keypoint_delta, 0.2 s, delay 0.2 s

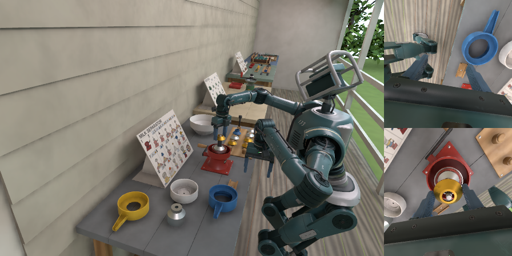R 180 587 1245, 0 100 1, 76 0 65, 61. L 299 576 886, 0 100 1, -95 -1 33, 85. Base. Camera 1497, 2 40 92, 100 -4 0

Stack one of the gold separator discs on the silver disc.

R500550500505499504496499496 L500500500 B500500500
